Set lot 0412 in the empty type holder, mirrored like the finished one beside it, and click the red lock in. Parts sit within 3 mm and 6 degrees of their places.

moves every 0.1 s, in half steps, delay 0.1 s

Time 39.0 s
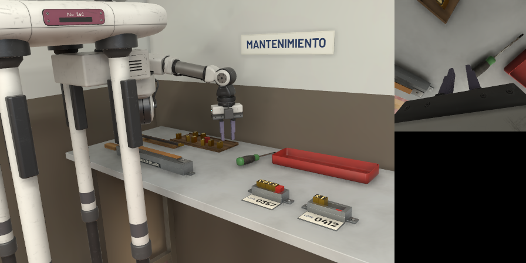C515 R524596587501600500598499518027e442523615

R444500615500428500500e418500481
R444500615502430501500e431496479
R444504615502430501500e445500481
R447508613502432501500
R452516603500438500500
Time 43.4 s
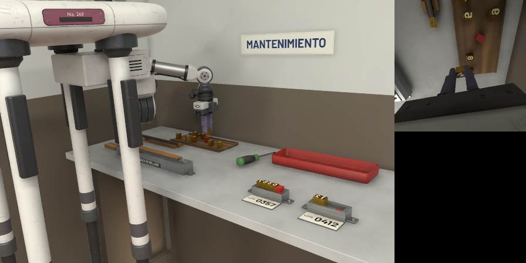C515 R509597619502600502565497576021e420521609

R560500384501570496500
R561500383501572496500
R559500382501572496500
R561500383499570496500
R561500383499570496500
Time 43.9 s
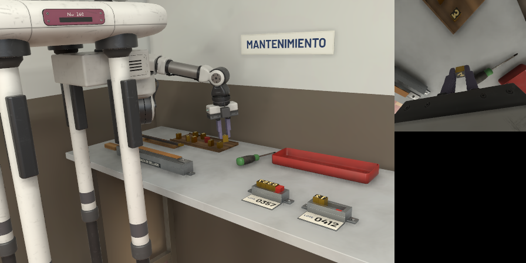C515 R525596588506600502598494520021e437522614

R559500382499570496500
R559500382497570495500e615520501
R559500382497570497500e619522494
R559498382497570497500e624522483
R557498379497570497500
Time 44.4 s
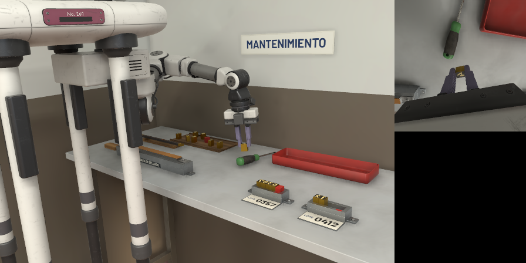C515 R540596557509600496590490458021e466526616

R557500379497570495500
R557500381497570497500
R557500381494570498500
R557500381494572498500
R556500383495572496500
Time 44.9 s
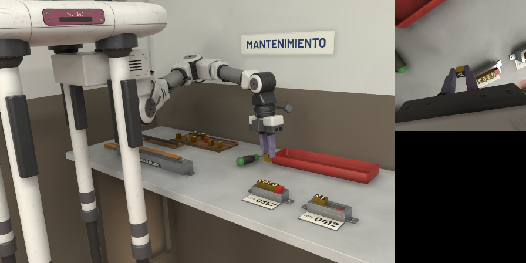C515 R556596525506599488546487412021e499531604

R554500383496570499500
R554500383496570499500
R554500383496570501500
R556500383494570500500
R553504387496570501500
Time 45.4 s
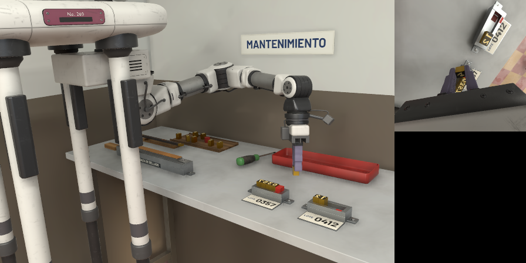C515 R570596494497599484484483403021e525537581

R547508399496562501500
R541512414496552501500
R531516440498540499500
R520518460498528499500
R510516480498516499500
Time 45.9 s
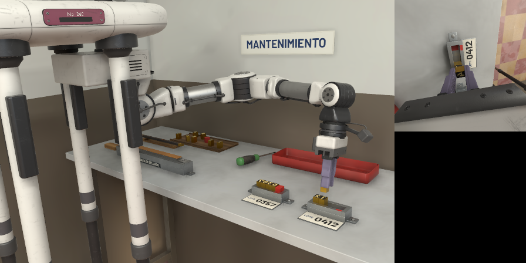C515 R581599469487598485438480424021e538543553

R504512493500510500500
R502506501500504500500
hold
hold
hold
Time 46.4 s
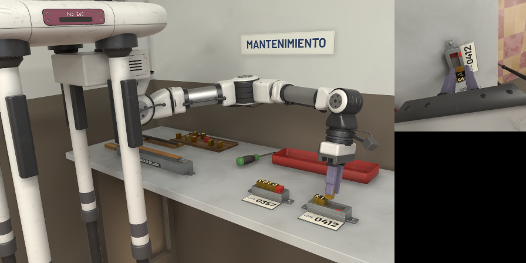C515 R583601467485598485432479430021e540545549

R502500501
R504502501
R504506501
R502510501
R500510500
R500510500
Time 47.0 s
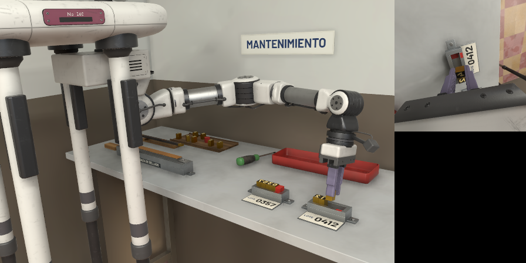C515 R583603467485598485432479430021e540546549

R500510500
R500512500
R500512500
R500510500
R501506502
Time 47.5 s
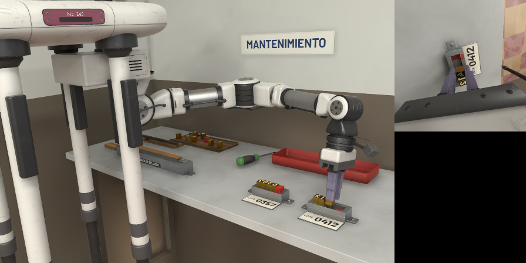C515 R583606467485598485432479430021e540547549

R503504505501500498500
R505504506504500495500
R503502503509500490500
R501502498515500486500
R499504498517500484500
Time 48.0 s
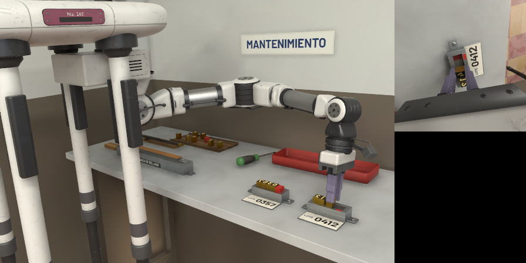C515 R584607468490599490431486429021e540547549

R499506498515500486500
R497508497509500490500
R496508499506500494500
R493506502
R492504506
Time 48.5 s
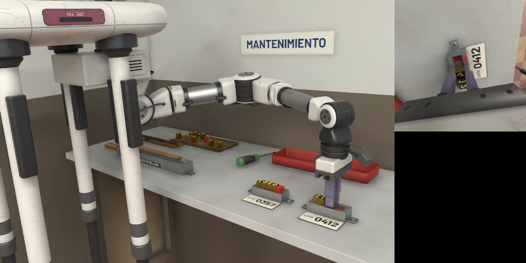C515 R583609467500600500430500428021e540543546

R493504504
R496504501
hold
hold
R500500500500500500500
hold
hold
hold
R500500500500500500510
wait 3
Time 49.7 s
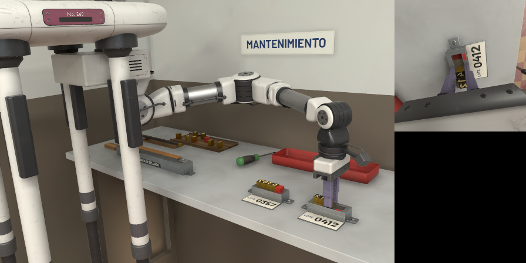C515 R583609468501600500430500428021e540543547

hold
hold
R500492500
R498476499
R493458508502498501500
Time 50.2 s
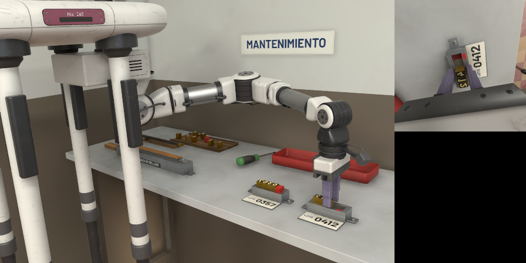C515 R583608468501600500430500428031e540543547

R482444532502494501500
R469446562500488500496
R454460589498484501500
R445480607499482502500
R440492614500482500500
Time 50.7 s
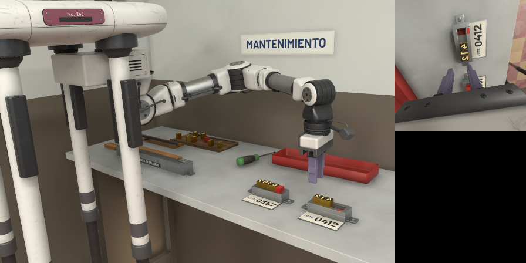C515 R575596482501600500437500422027e535535560

R440498616500482500500
R440500616499482502500
R440500616501482502500
R440502614501482502500
R440500614499484502500e404502590
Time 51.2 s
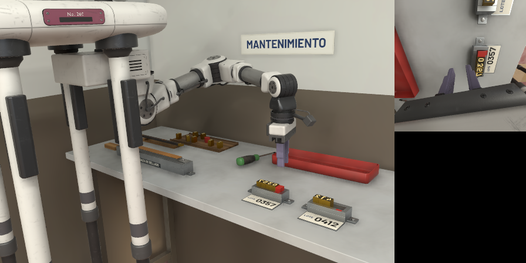C515 R559596512501600500451500413027e517531589

R442500616500482500500e395506585
R442500616500482500500
R440500614499482502500
R440500614501482502500
R440502614502482501500
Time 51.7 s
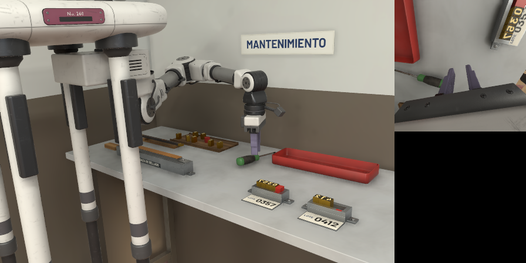C515 R544596542501600499465500406027e489532610

R440500614500484500500
R440500614499484502500
R440500614499482502500
R442502614502482501500e375512504
R442500614502482501500e382514496
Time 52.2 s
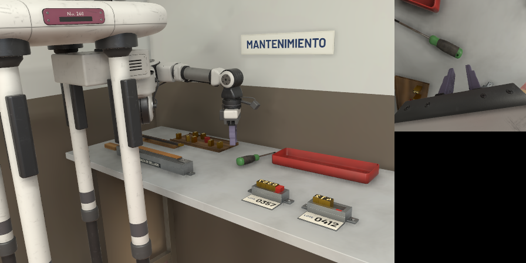C515 R528596572500600499480499402027e454533619

R440500614500482500500e389514487
R440500614500482500500e397510481
R440502614502484501500e408512478
R440502614501484502500
R440500614499482502500
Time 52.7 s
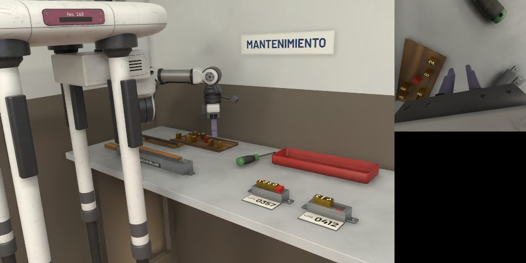C515 R513596602501600500496500400027e425537615

R442500614500482500500
R441500612502482501500
R440502614502482501500
R442504614502482501500
R445510607500484500500
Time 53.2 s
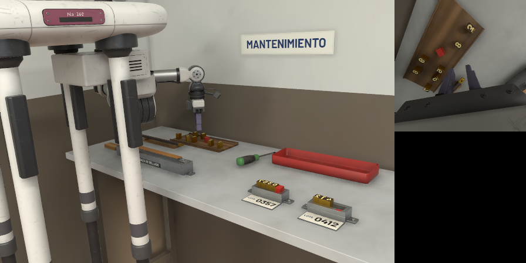C515 R497596632500600500512500401027e410539610

R451518592500486500500
R463526572502488501500
R477532547502490501500
R488532526
R495522511500496500500
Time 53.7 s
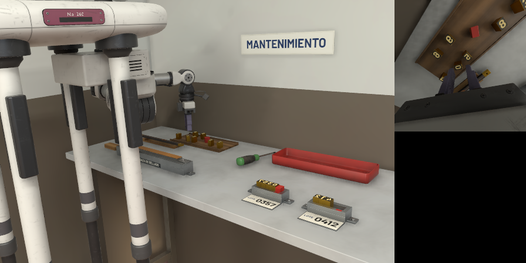C515 R487602652500600500523500403027e408542609

R499512504
hold
hold
hold
R500502500
R500506500
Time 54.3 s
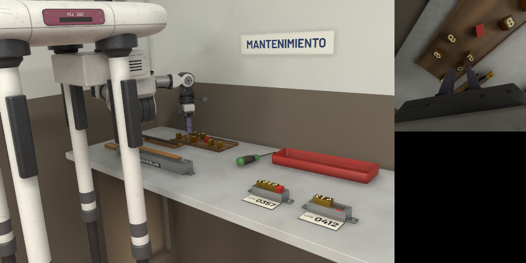C515 R487605653500600500525500403027e408544609

R498510499502502501500
R498512499
R498512499500502500500
R500512500
R500512500
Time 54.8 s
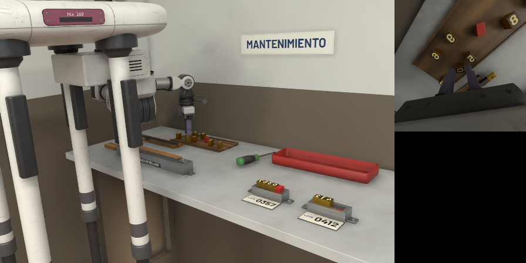C515 R486607653500600500523500403027e407545609

R500512500
R500512500
R500512500
R500512500
R500508500
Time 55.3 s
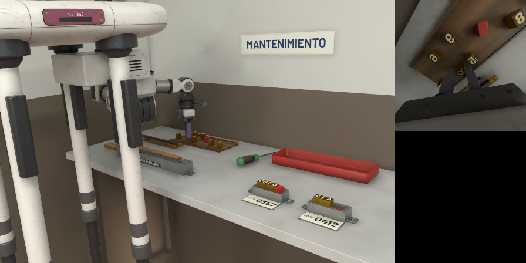C515 R486611653500600500523500403027e407546609

R500504500
R500502500500500500473
hold
hold
hold
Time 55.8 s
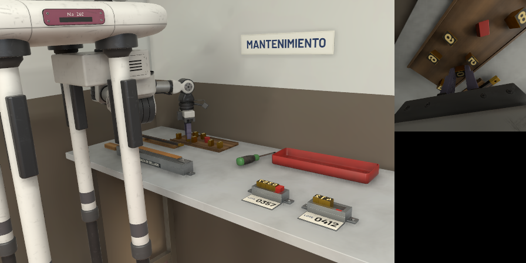C515 R486611653500600500523500403021e407547609

hold
hold
R500478500
R503456497
R513436479500506500500
R525432453498510499500e504472499
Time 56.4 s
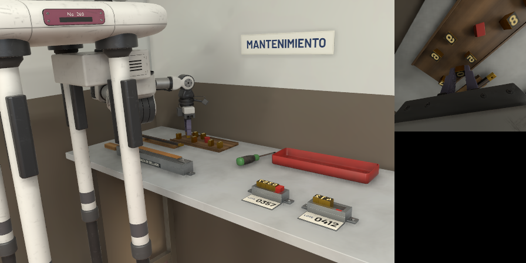C515 R487606652500600500523500403021e407545609

R540448422496514501500
R554470399496516501500
R561488387496518499500
R565496384496518499500
R563500383496518499500
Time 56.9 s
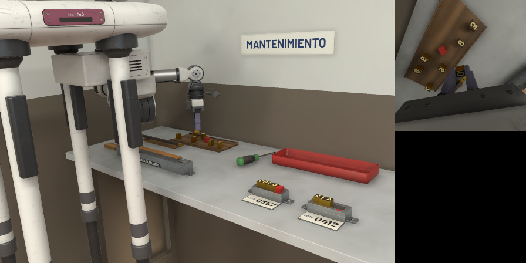C515 R499596628500600498509498400021e410539610

R563500383496518501500
R562500385496516501500
R562498385494516500500
R562498385494518498500e578502524
R562500385496518499500e594504522
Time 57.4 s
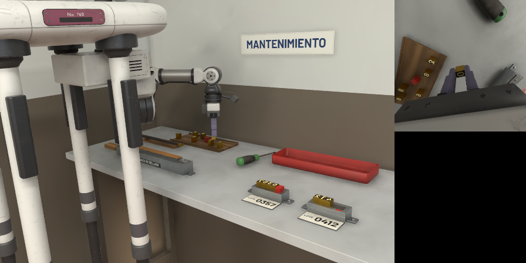C515 R515596598499600494494494400021e425537615

R563502383496518501500
R560500384496516501500
R560500384496516501500
R562500385496518499500
R562500385496518499500
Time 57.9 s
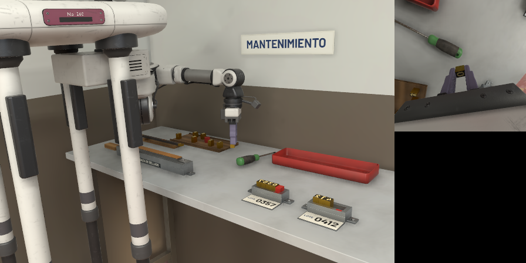C515 R532596567497600491478491403021e452536619

R562500385496516501500
R562500385496516501500
R560500384496518501500
R560500386496518501500
R560500386496518501500
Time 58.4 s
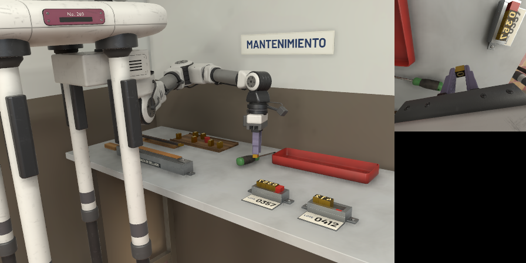C515 R548596537494599489463487408021e487535612

R562500385496518501500
R562500385496518501500e608514418
R560500384496516501500
R560500384498516501500
R560500386498516499500
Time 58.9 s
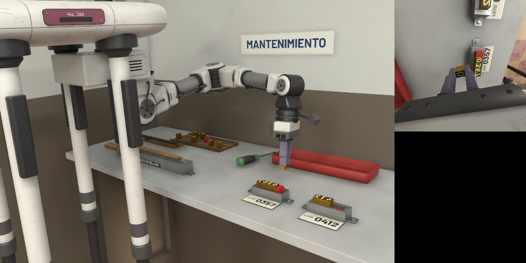C515 R564596507491599486449483415021e516537592

R561500387496518501500
R561500387496518501500
R561504389496516501500
R554508399498514499500
R546512418498512499500
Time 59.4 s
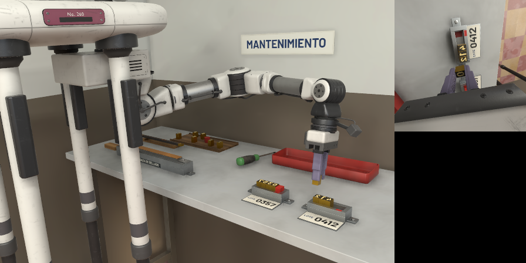C515 R579597477487598485437480425021e535540563

R534516441498510499500
R524520461498508501500
R514518481
R506512494
hold
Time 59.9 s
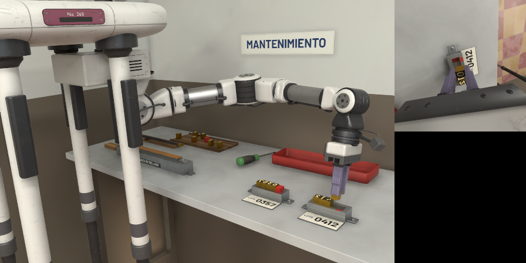C515 R586601464485598485432479430021e540544545

hold
R499500502
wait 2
R500504500
R502508501
R502512501
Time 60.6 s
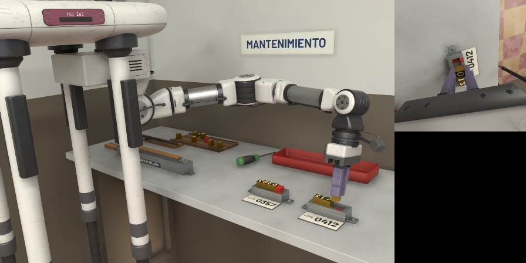C515 R586602465485598485432479430021e540544546

R502512501
R500512500
R500512500501502498500
R500512500
R502510501500500500500
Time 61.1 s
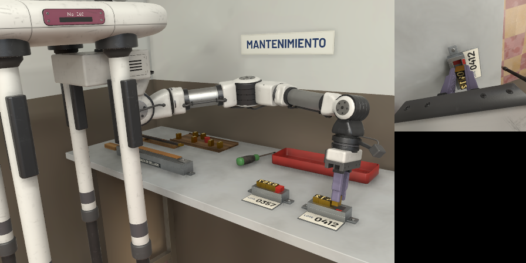C515 R586605465486598486431480430021e540546545

R501506502
R503504503500500500500
R503502503504500495500
R503502503509500490500
R502504501515500486500
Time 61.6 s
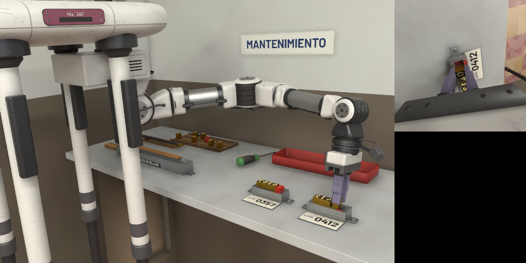C515 R587607465488598487431482430021e540546545

R500506500517500484500
R500506500515500486500
R498508499510500488500
R498508499507500492500
R495506503
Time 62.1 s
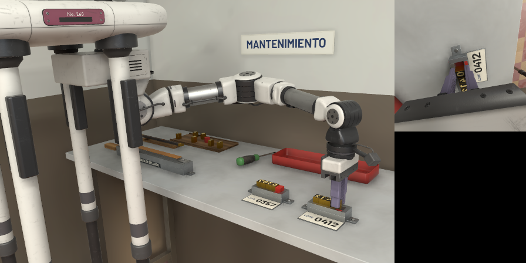C515 R586609465500600499430499428021e540542543

R492504506502500501500
R493504504
R496504501
R498506501
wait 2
R500500500500500500500
hold
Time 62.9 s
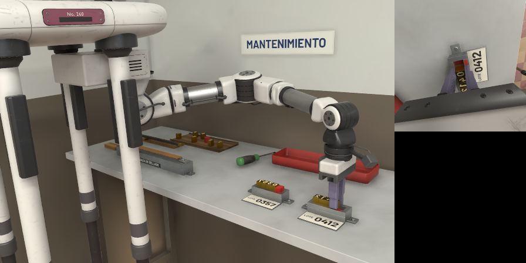C515 R585609465501600500430500428021e540542543

hold
hold
R500500500500500500513
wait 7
R500498500
R498482499
